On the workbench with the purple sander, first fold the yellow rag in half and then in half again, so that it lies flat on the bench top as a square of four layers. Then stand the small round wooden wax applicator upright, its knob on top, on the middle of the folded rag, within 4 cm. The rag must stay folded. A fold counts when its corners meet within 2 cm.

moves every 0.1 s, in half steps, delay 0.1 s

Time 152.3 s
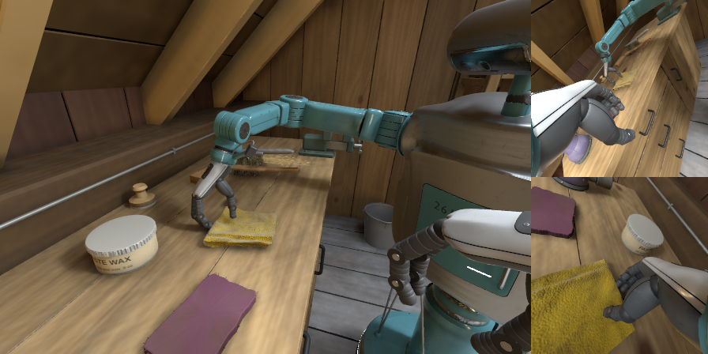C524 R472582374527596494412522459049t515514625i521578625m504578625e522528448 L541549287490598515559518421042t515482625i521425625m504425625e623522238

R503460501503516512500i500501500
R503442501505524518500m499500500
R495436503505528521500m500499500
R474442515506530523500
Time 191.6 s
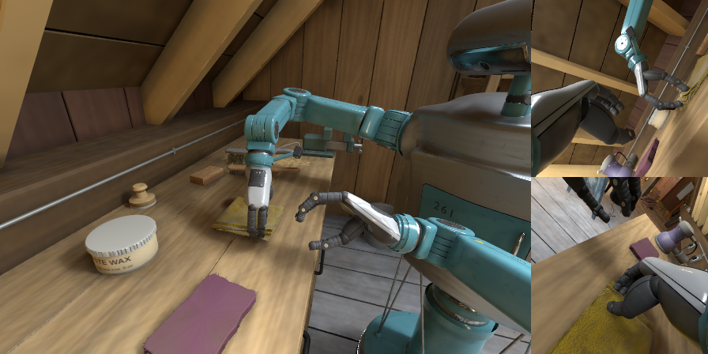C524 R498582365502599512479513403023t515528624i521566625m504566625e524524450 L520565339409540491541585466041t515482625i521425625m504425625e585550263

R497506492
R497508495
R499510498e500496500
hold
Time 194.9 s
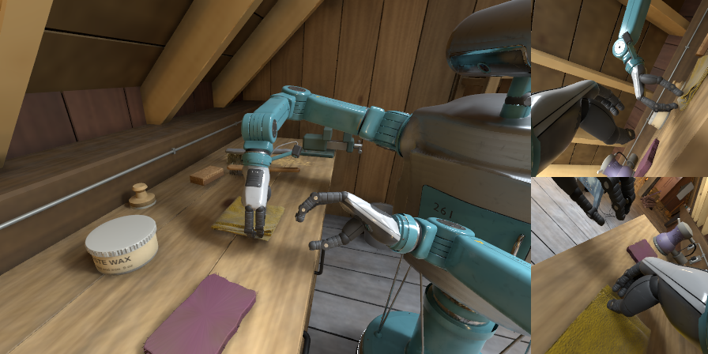C524 R497580363502599512479512403017t515531625i521563625m504563625e523522448 L520565339409540491541585466041t515482625i521425625m504425625e585551263

R501456504500506500500t500492500i500508500m500507500
R500458514498522501500t500487500i500513500m500513500
R500474524495536503500t500485500i500515500m500515500
R498484533496546505500m500510500e523492538
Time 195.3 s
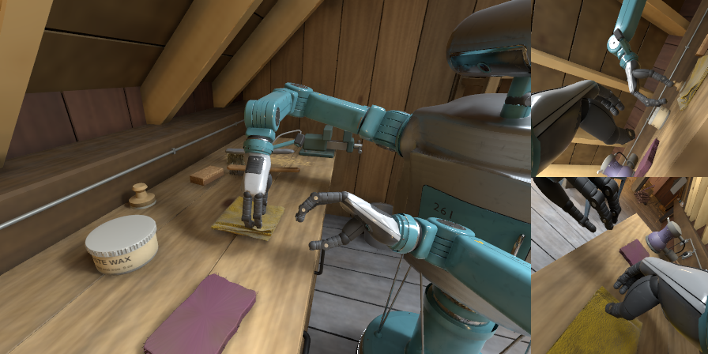C524 R497573366503599510465511407041t515519625i521576625m504576625e526520452 L520565339409540491541585466041t515482625i521425625m504425625e585551263

R499490534496550505500e525490536
R501490533496550505500 L500500500
R499492534496550505500
R498492533494550506500
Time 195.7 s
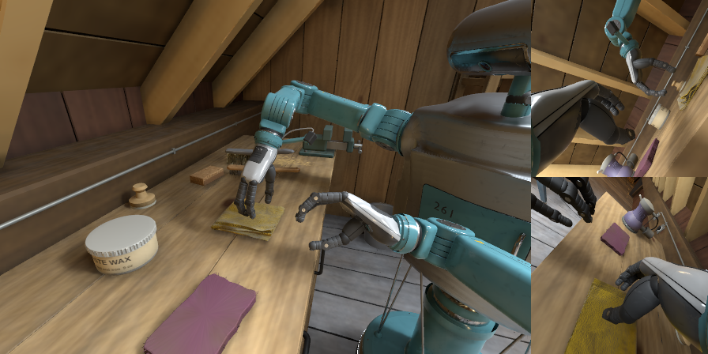C524 R496570373502600506433506426052t515514625i521580625m504580625e531519459 L520565339409540491541585466041t515482625i521425625m504425625e585550263

R501492533493550504500
R499490534495550503500
R498490533496552505500
R500492532496550505500e506494506
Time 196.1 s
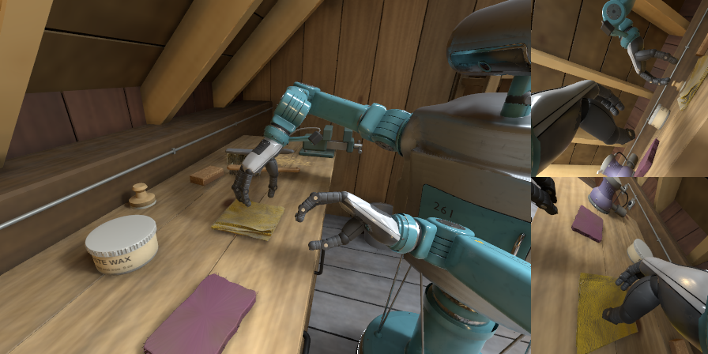C524 R496569380500600502411501455052t515514625i521580625m504580625e533520463 L520565339409540491541585466041t515482625i521425625m504425625e585550263

R501492531496546505500e506488501
R501494526497538502500
R500496517497528502500
R500498510498516501500
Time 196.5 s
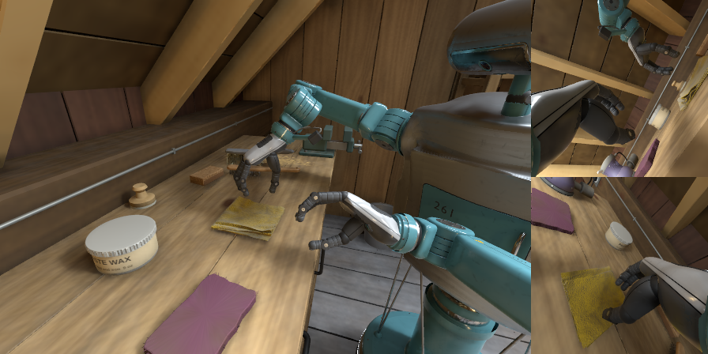C524 R496567386497600499402497482052t515514625i521580625m504580625e534519463 L520565339409540491541585466041t515482625i521425625m504425625e585550263

hold
hold
hold
R473498504501504502500
R446496510502508506500
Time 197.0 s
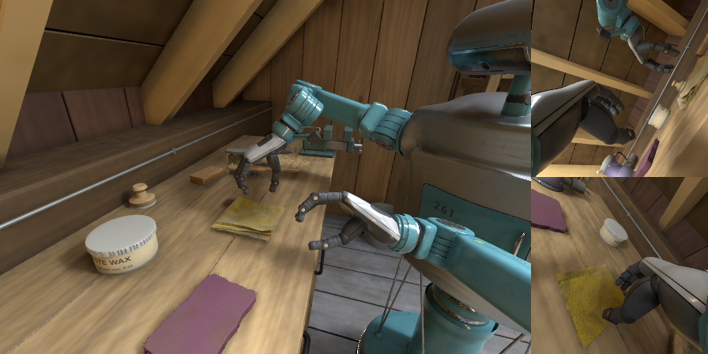C524 R496567386497600499401497485052t515514625i521580625m504580625e534518463 L520565339409540491541585466041t515482625i521425625m504425625e585550263

R424494515501512509500
R410490517501516509500
R399490518501518512500e486488476
R394490518501518512500
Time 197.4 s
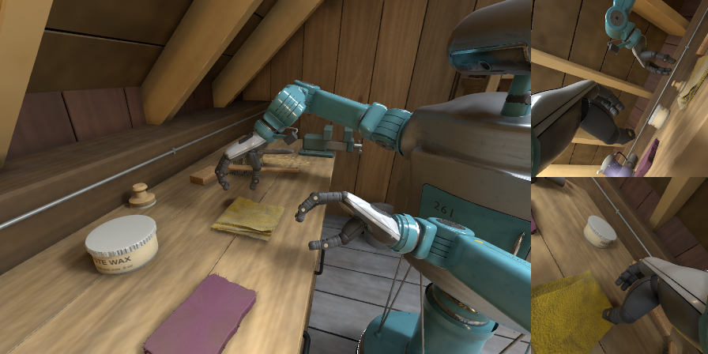C524 R478565389491600501400491495052t515514625i521580625m504580625e531518459 L520565339409540491541585466041t515482625i521425625m504425625e585550263

R393488520501518512500
R393488520502518513500
R391490521500518514500
R391490521500520514500
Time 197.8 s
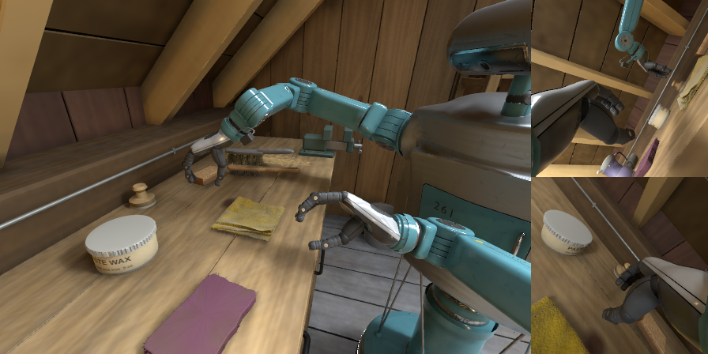C524 R455563394484599504402483509052t515514625i521581625m504580625e526517451 L520565339409540491541585466041t515482625i521425625m504425625e585550263

R391490521502520513500e474494440
R394490518502518513500
R400488517501516512500
R412492516501514512500
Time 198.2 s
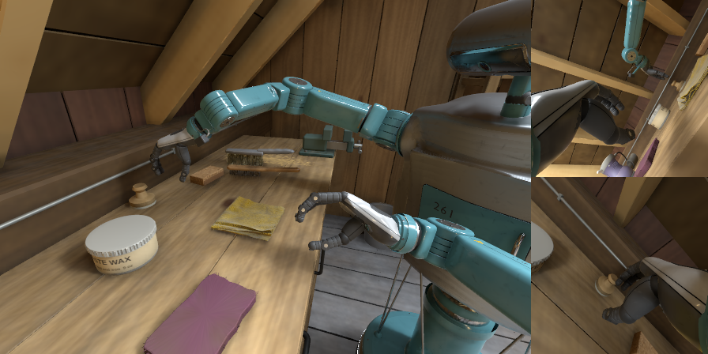C524 R432561399476597507406475522052t515514625i521581625m504580625e520517438 L520565339409540491541585466041t515482625i521425625m504425625e585550263

R429492512500512510500
R445494508500510507500
R469496504
hold
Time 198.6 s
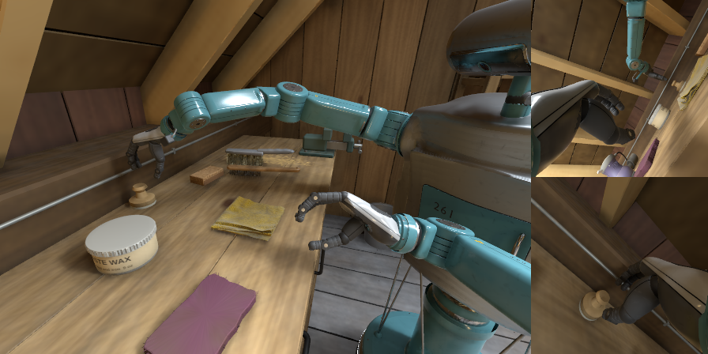C524 R418560401472596510409471530052t515514625i521581625m504580625e517521426 L520565339409540491541585466041t515482625i521425625m504425625e585550263

R500500500499500503500
hold
hold
R482518502
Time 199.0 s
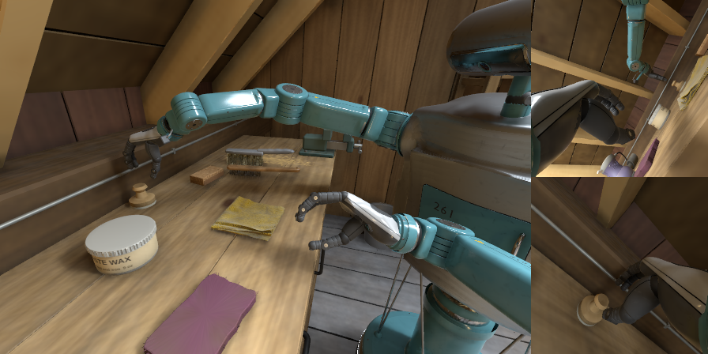C524 R417560401471595509410469530052t515514625i521581625m504580625e517521427 L520565339409540491541585466041t515482625i521425625m504425625e585550263

R467536508
R466560506
R476568504
R488562503
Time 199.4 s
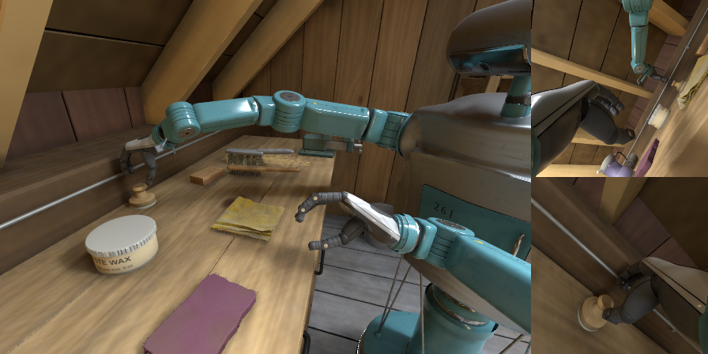C524 R412569402471595509409470530052t515514625i521581625m504580625e515529420 L520565339409540491541585466041t515482625i521425625m504425625e585551263

R496546501
R499526498
hold
hold
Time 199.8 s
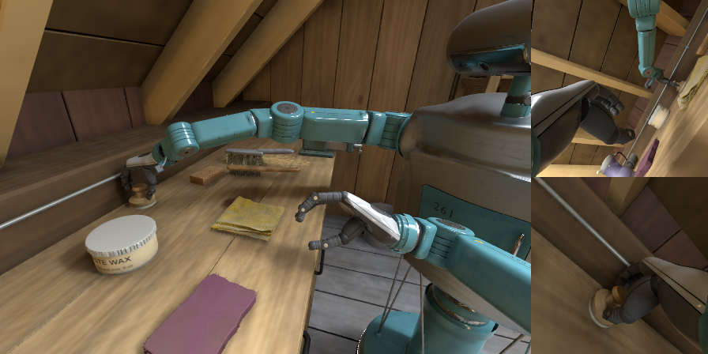C524 R411576403471595509410469530051t515514625i521581625m504580625e515532419 L520565339409540491541585466041t515482625i521425625m504425625e585550263

hold
R498504501t500506500i500495500m500495500
R498502501
Rt500506500i500495500m500495500
Rt500505500i500495500m500495500
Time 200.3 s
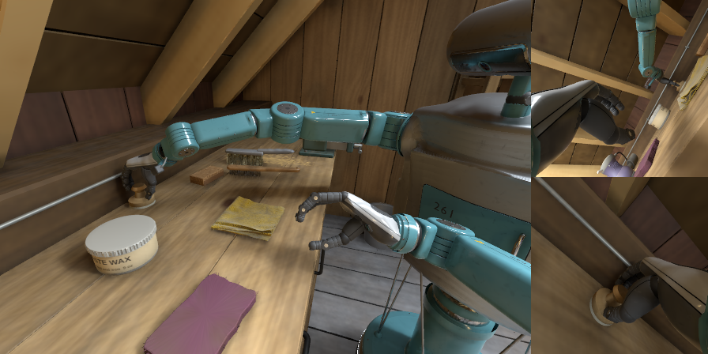C524 R410577403471595509409470530042t515519625i521576625m504576625e515532419 L520565339409540491541585466041t515482625i521425625m504425625e585551263

Rt500504500i500495500m500495500
Rt500504500i500495500m500495500
Rt500505500i500501500m500495500
Rt500505500m500494500
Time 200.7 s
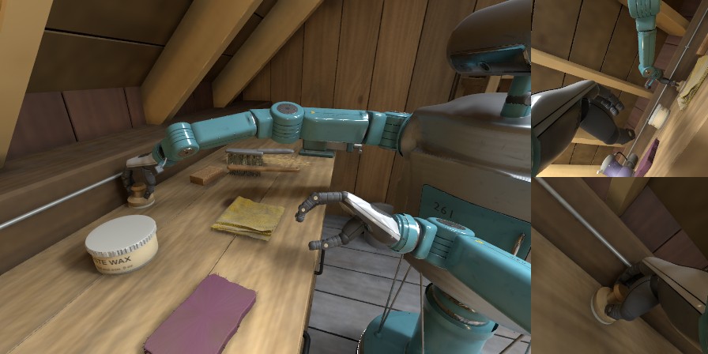C524 R410577403471595509410470530034t515522625i521571625m504570626e515532419 L520565339409540491541585466041t515482625i521425625m504425625e585550263

Rt500506500m500499500
Rt500506499
Rt500506499
R500498500t500505500
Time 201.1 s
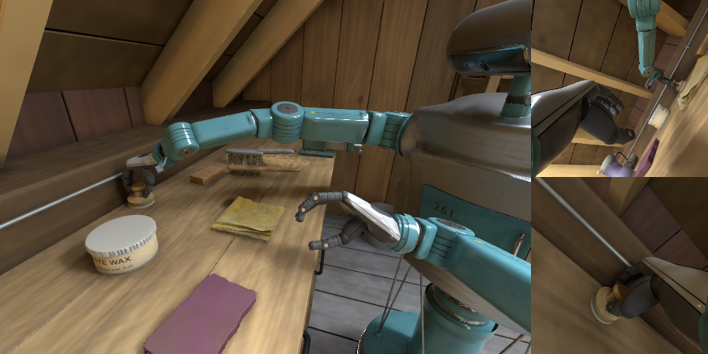C524 R410577403471595509409470530028t515528624i521574625m504569626e515532419 L520565339409540491541585466041t515482625i521425625m504425625e585550263

R504488499501500497500t500499500m500498499
R508474497498500494500t500503499i500497500m500496499
R511460495497500492500t501509498i499492499m500495499e502472496
R515454494496500491500t501511497i499492499m500495499
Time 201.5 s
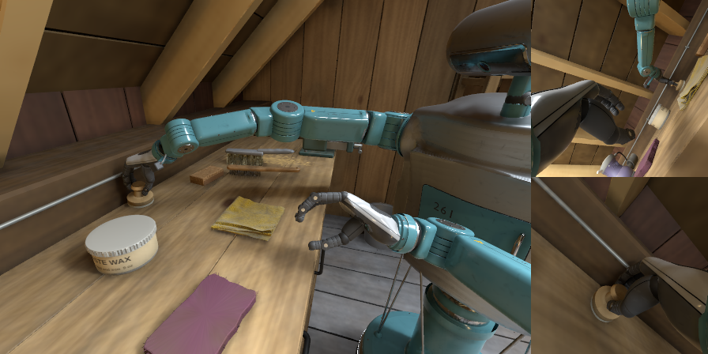C524 R412573402474596509409473530025t515530624i521572625m504567625e515529419 L520565339409540491541585466041t515482625i521425625m504425625e585550263

R514454495498500489500
R512464497498500489500i500495499m500495499
R508478497t500508498i500495499
Rm500495498
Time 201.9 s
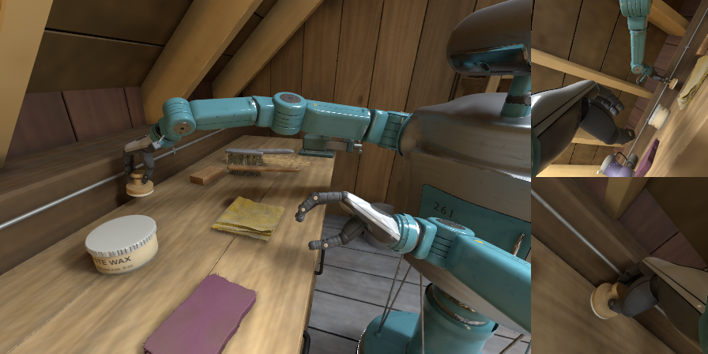C524 R415565401481598507407479530020t516533624i521570625m504566625e515525418 L520565339409540491541585466041t515482625i521425625m504425625e585550263

Rt500509498i500495499
hold
R502500499t499510497i500494499
R523498494499498498500
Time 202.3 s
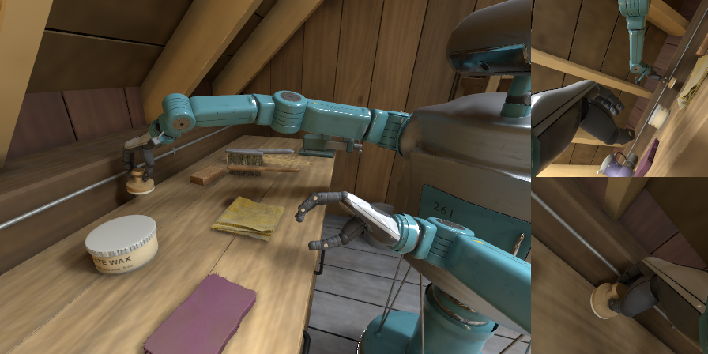C524 R415564401481598507407480530020t516533624i521569625m503566625e515525418 L520565339409540491541585466041t515482625i521425625m504425625e585550263

R548498489
R571496483499496498500
R585498479499494496500
R591498477499494496500e524472568
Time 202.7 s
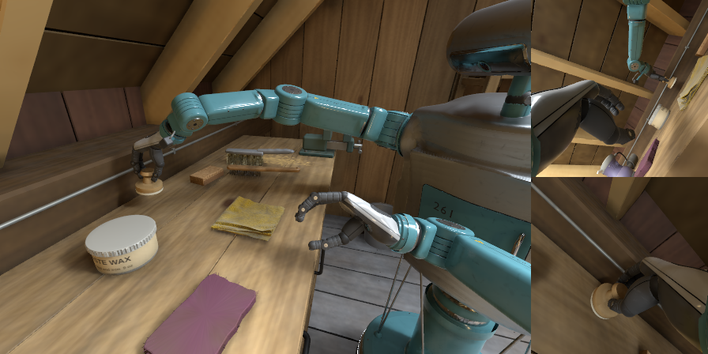C524 R426564398481598506406480528019t515533624i521569625m503566625e519519434 L520565339409540491541585466041t515482625i521425625m504425625e585550263

R595496477499494496500
R597496475498494494500
R597498475498494494500
R597498475498494494500
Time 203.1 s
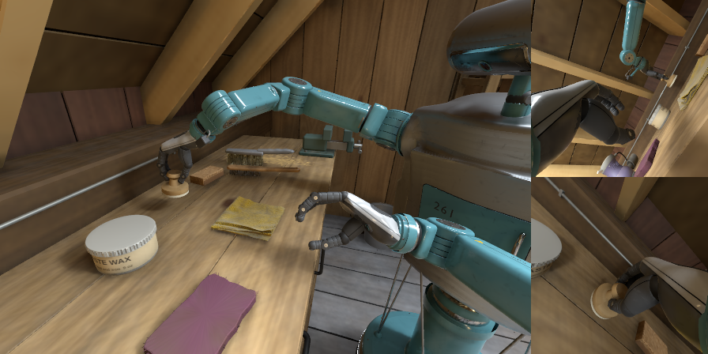C524 R447563393484599504404483524019t515533624i521569625m503566625e524516445 L520565339409540491541585466041t515482625i521425625m504425625e585550263

R597496475498494494500e516490528
R597496475501494494500e515488522
R597498475501494494500e513486515
R597498475498494494500
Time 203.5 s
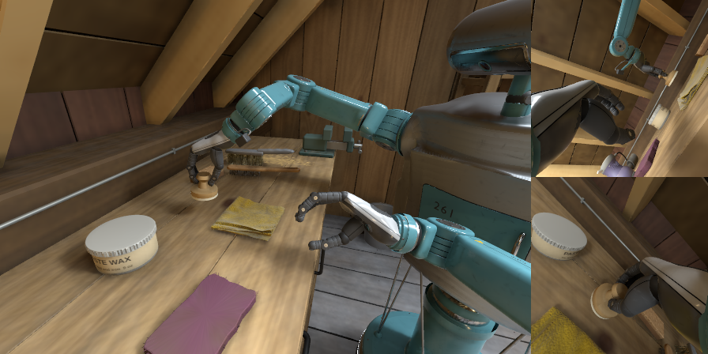C524 R467563388486599503403486520019t515533624i521569625m503566625e527514450 L520565339409540491541585466041t515482625i521425625m504425625e585550263

R594500475498494494500
R588514477499494496500
R576530480501494494500
R549546486
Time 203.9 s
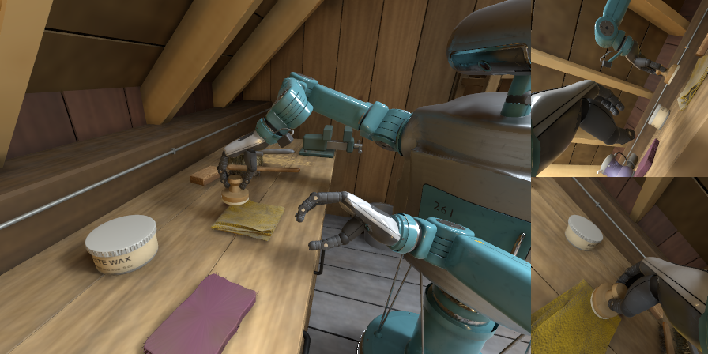C524 R487564383488599502402488515019t515533624i521569625m503566625e527513451 L520565339409540491541585466041t515482625i521425625m504425625e585550263

R522552493e492508491
R506546498
R502534499
R500518500
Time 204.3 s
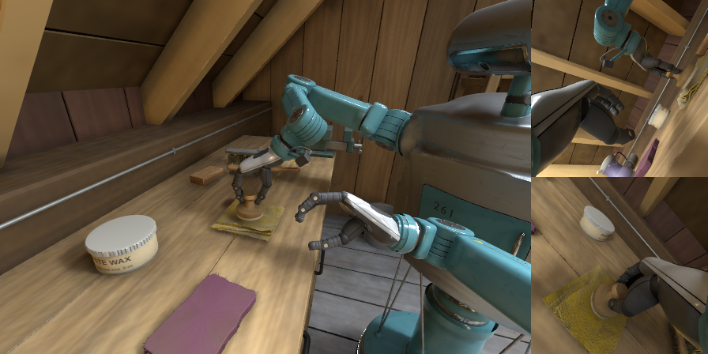C524 R492574382490599502402490514019t515533624i521569625m503566625e526516449 L520565339409540491541585466041t515482625i521425625m504425625e585550263

R500506500
hold
hold
Rt500507498i499496499
Rt500502500i500499500m500499500
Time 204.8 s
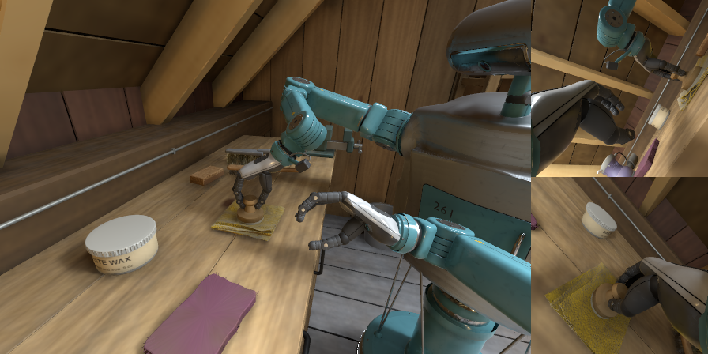C524 R492576382490599502402490514019t515533624i521569625m503566625e526516449 L520565339409540491541585466041t515482625i521425625m504425625e585550263

Rt500499500i500501500m500501500
Rt500499500i500501500m500502500
Rt500498500i500502500m500502500
Rt500498500i500502500m500502500
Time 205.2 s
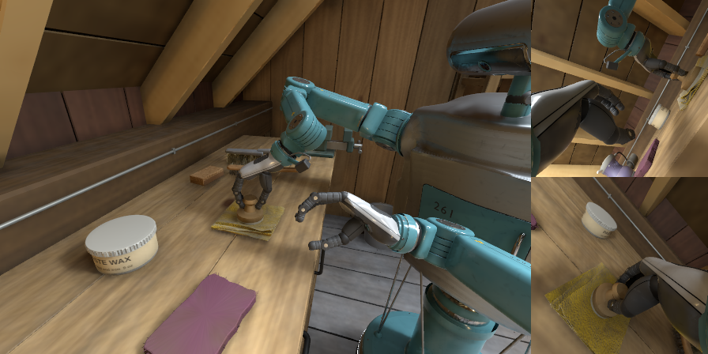C524 R492576382490599502402490514023t515531624i521571625m503568625e526516449 L520565339409540491541585466041t515482625i521425625m504425625e585550263

Rt500493500i500506500m500505500
Rt500486500i500511500m500510500
Rt500484500i500512500m501511500
Ri500507500m501508500
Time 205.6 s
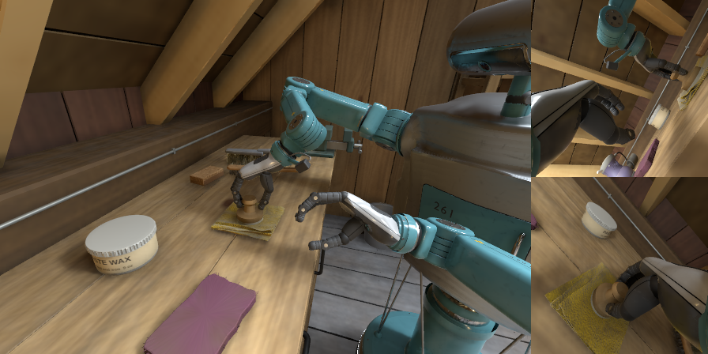C524 R492576382490599502402490514046t515519624i521582625m504577625e526516449 L520565339409540491541585466041t515482625i521425625m504425625e585550263

Ri500501500
Ri500497500
R500496500
R500478500
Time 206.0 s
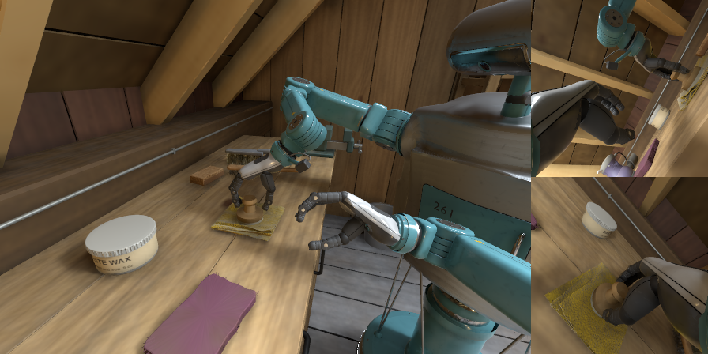C524 R492576382490599502402490514053t515513624i521582625m504581625e526516449 L520565339409540491541585466041t515482625i521425625m504425625e585550263

R500456500
R500432500500498500500
R500412500500496500500
R500398500500490500500e523462513
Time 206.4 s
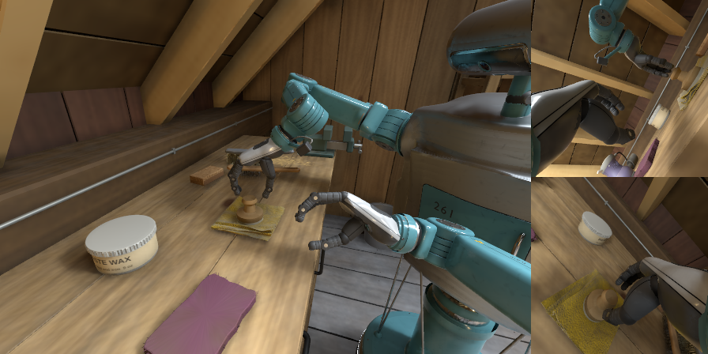C524 R492562382490599502401490513053t515513624i521581625m504581625e528512451 L520565339409540491541585466041t515482625i521425625m504425625e585550263

R500396500500486500500
R501408502500486500500
R500428500500488500500
R500460500
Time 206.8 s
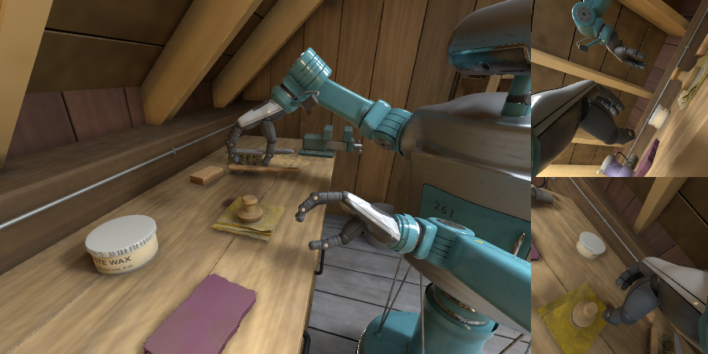C524 R492543382490599500401490503053t515513624i521581625m504581625e532506453 L520565339409540491541585466041t515482625i521425625m504425625e585550263

R500486500500498500500
hold
hold
hold
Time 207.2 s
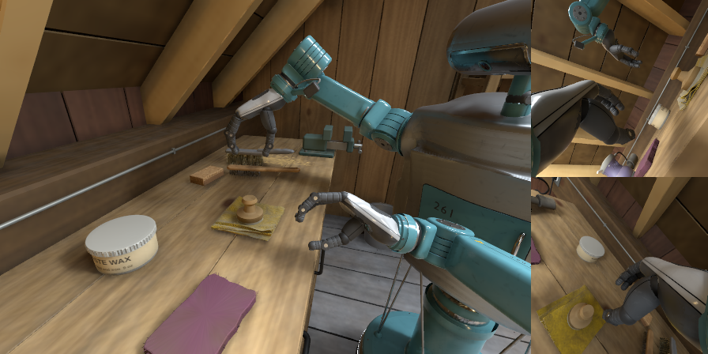C524 R492541382490599500401490502053t515513624i521581625m504581625e532506453 L520565339409540491541585466041t515482625i521425625m504425625e585550263

hold
hold
hold
hold
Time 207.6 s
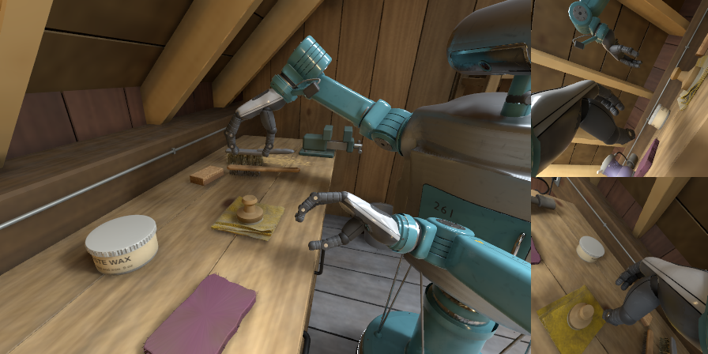C524 R492541382490599500401490502053t515513624i521581625m504581625e532506453 L520565339409540491541585466041t515482625i521425625m504425625e585550263

hold
hold
hold
hold
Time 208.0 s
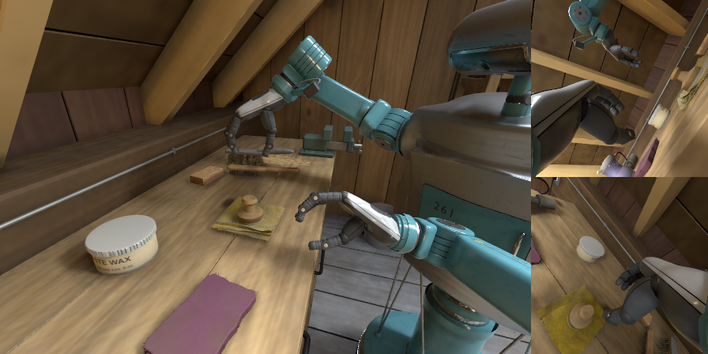C524 R492541382490599500401490502053t515513624i521581625m504581625e532506453 L520565339409540491541585466041t515482625i521425625m504425625e585550263

done
